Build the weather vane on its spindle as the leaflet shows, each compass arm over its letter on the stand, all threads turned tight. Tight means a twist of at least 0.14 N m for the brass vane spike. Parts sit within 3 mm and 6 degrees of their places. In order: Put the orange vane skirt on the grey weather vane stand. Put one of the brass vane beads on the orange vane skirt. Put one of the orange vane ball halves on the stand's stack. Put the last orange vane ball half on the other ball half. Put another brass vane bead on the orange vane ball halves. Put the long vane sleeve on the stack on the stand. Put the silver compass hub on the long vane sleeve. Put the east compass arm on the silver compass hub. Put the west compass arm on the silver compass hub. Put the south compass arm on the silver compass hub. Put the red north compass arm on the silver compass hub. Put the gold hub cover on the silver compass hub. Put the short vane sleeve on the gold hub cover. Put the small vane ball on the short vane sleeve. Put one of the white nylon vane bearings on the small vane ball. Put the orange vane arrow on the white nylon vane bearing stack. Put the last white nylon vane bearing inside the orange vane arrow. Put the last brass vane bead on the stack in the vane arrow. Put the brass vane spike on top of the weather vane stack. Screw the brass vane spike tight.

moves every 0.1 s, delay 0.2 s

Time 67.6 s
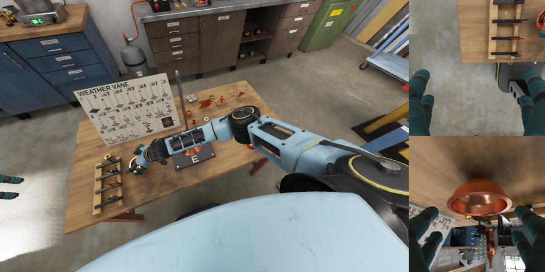C557 R423647306426566509488500401093t518445631i519555632m481555631r481445631e535582307 L372583257500600500594500534112t519566631i519434631m481434631r481566631e383551185

R496515500501501508500t500504500i500497500m500495500r500504500
R499510499t500511500i500490500m500488500r500511500
R500504499t500511500i500491499m500489500r500510499
Rt500511500i500490499m500488500r500510499
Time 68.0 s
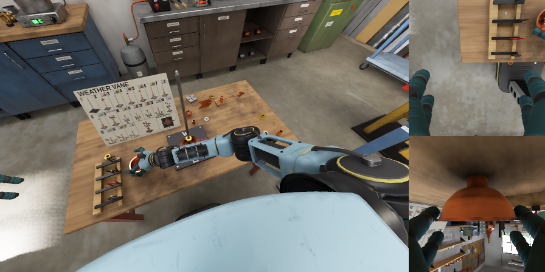C557 R419653306414551510488500401087t518448631i519552632m481550631r481448632e537595298 L372583257500600500594500534112t519566631i519434631m481434631r481566631e383551185

Rt500510500i500490500m500495500r500511500
Rt500504500i500495500m500495500r500505500
Rt500498500i500501500m500496500r500505500
Rt500502500i500496500
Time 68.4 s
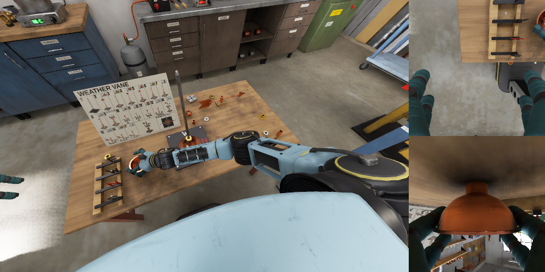C557 R419654306414550511487500401067t518459631i519543631m481540631r481459631e537596297 L372583257500600500594500534112t519566631i519434631m481434631r481566631e383551185

Rt500506499i500491499m500492499r500508499
Rt500508499i500489499m500492499r500508499
Rt500508499i500489499m500492499r500508499
Rt500508500i500489500r500506500
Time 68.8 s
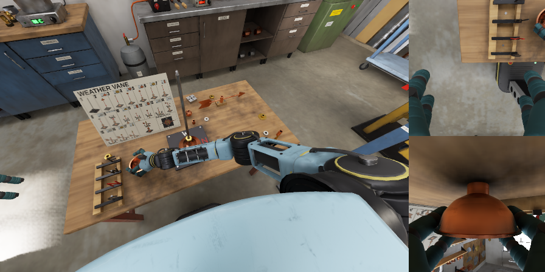C557 R419654306414550511487500401065t518460631i519541631m481536631r481464631e537596297 L372583257500600500594500534112t519566631i519434631m481434631r481566631e383551185

Rm500496500
Rm500498500r500502500
Rt500506500i500490500m500501500r500499500
Rt500504499i500492499m500503500r500497500
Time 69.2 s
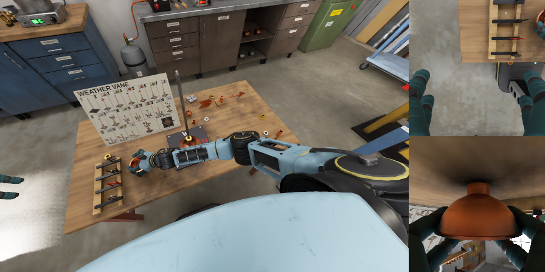C557 R419654306414550511487500401062t518462631i519541631m481528630r481472630e537596297 L372583257500600500594500534112t519566631i519434631m481434631r481566631e383551185

R501497499t500503500i500494500m500505501r500495501
R502486500
R503472501t500506500i500492500m500500501r500499500
R507459503500501500500t500507499i500489499m500497499r500503499
R513452506500502500500t500507499m500496499r500504499
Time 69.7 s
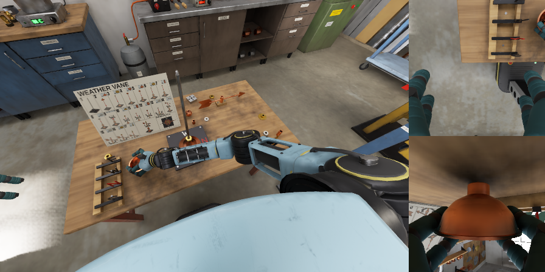C557 R420651306414550511487500401063t518461631i519541631m481532631r481468631e538595298 L372583257500600500594500534112t519566631i519434631m481434631r481566631e383551185

R519446509500503500500
R523442511500504500500
R525440512500505501500t500505500i500492500m500501500r500499500
R526439513500505501500t500504500i500493500m500503500r500497500
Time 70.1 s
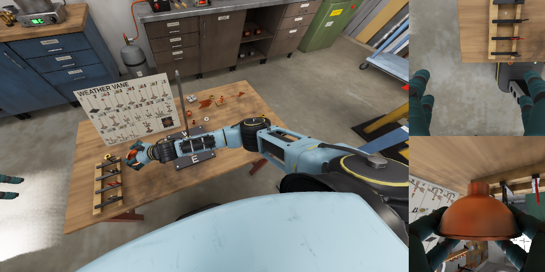C557 R424634309415550514484500401062t518462631i519540631m481528630r481471630e544589306 L372583257500600500594500534112t519566631i519434631m481434631r481566631e383551185

R526439513500505500500t500503500i500495500m500504500r500495500
R526439513500504500500i500495500m500504501r500495501
R526439513500504500500t500505500i500492500m500501500r500500501
R526440513500504500500t500507500i500489500m500497500r500504500
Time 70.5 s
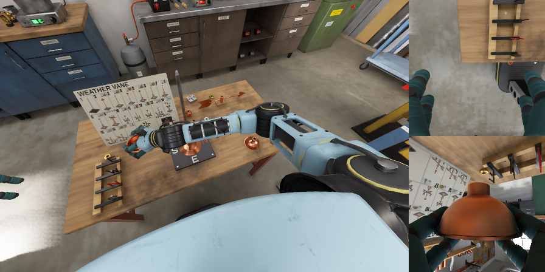C557 R433613314416550519478500403063t518461631i519541631m481531630r481469630e554580313 L372583257500600500594500534112t519566631i519434631m481434631r481566631e383551185

R525439513500505500500m500495500
R526439513500505500500
R526439513500505501500
R526439513500505501500t500505500i500491500m500501500r500499500
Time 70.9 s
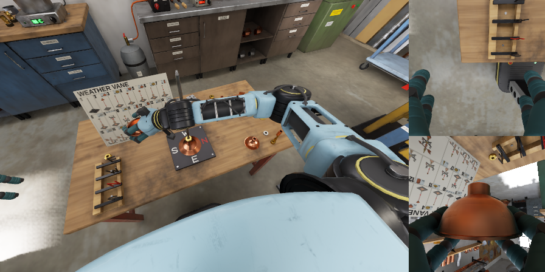C557 R442591318417550524472500404062t518462631i519540631m481529631r481471630e562568318 L372583257500600500594500534112t519566631i519434631m481434631r481566631e383551185

R526439513500505500500t500504500i500493500m500504500r500497500
R526439513500504500500t500503500i500495500m500505500r500495500
R526439513500504500500
R526439514500505500500t500506500i500491500m500499500r500501500
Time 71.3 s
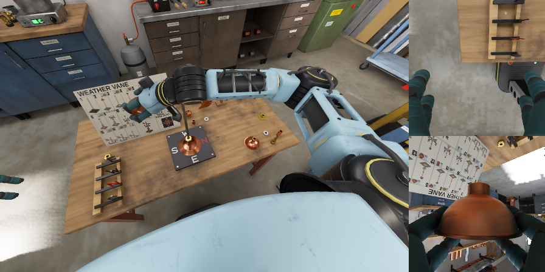C557 R451570323418550529466500406063t518461631i519541631m481529631r481470630e570557319 L372583257500600500594500534112t519566631i519434631m481434631r481566631e383551185

R528440514500505500500t500507500i500489500m500496500r500504500e517468495
R531443516500505500500
R539454519500505500500i500489499
R545467523500506501500t500507499
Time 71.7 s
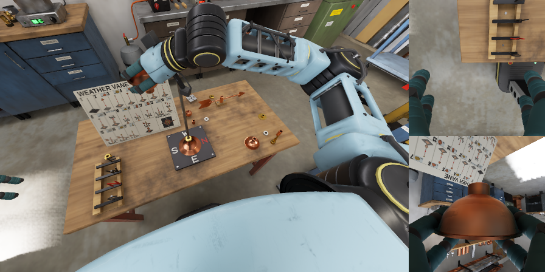C557 R460549329420550534461500408062t518462631i519540631m481529631r481470630e576546318 L372583257500600500594500534112t519566631i519434631m481434631r481566631e383551185

R543483522500505501500t500506499i500490499m500501500
R536494518500504500500t500505499i500492499m500502500r500498500
R522499510t500504500i500494500m500504500r500496500
Rt500503500i500495500m500505500r500495500
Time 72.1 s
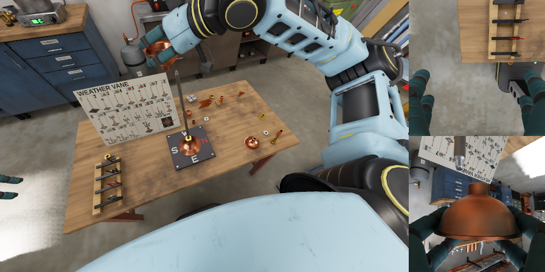C557 R476538337423550539455500411062t518462631i519540631m481528631r481472630e588541313 L372583257500600500594500534112t519566631i519434631m481434631r481566631e382551185

Ri500496500m500505500r500495500
Rt500505500i500493500m500501500r500500501
R501499500t500507500i500490500m500496500r500504500
R502500500i500489500m500494500r500505500
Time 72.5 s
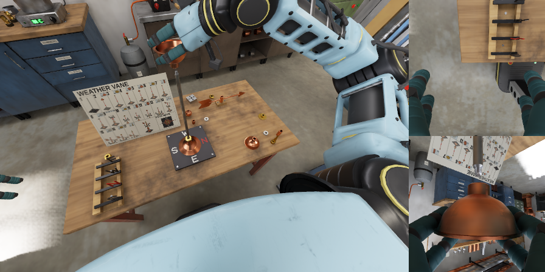C557 R478539338423550540454500411063t518461631i519541631m481532631r481467630e590542312 L372583257500600500594500534112t519566631i519434631m481434631r481566631e383551185

R502504499500500501500i500489499
R502508499
R502512499t500506500i500491500m500501500r500499500
R502515499t500504500i500494500
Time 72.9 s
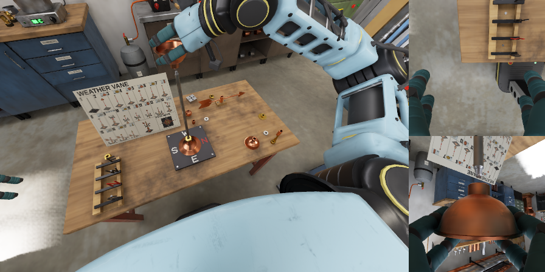C557 R478539338423550540454500411062t518462631i519540631m481528631r481471631e591542312 L372583257500600500594500534112t519566631i519434631m481434631r481566631e383551185

R501517499t500501500i500498500m500501500r500499500
R501519499t500499500i500501500m500501500
R501524499t500497500i500503500m500503500r500497500
R501530498t500496500i500504500m500504500r500496500
